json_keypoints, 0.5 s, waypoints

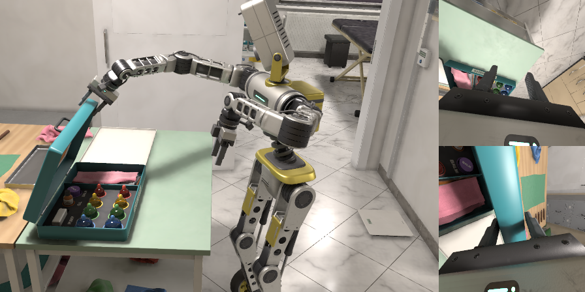R 716 -279 323, 63 -21 -75, 71 -24 66, 53. L 346 151 263, 26 -5 -97, 19 98 0, 60. Base. Camera 880 1391 955, -36 -83 -43, -92 38 5
{"right": {"points": [641.1, -253.4, 413.4, 690.0, -269.9, 299.0, 742.3, -287.3, 347.3]}, "left": {"points": [315.1, 156.8, 378.4, 353.6, 190.6, 262.7, 338.3, 111.8, 262.5]}, "base": [0.0, 0.0, 0.000]}

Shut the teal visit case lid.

{"right": {"points": [654.4, -215.6, 413.7, 703.9, -228.9, 299.2, 757.4, -242.9, 347.4]}, "left": {"points": [313.4, 159.9, 378.6, 351.4, 194.2, 262.9, 337.1, 115.2, 262.7]}, "base": [0.0, 0.0, -0.046]}
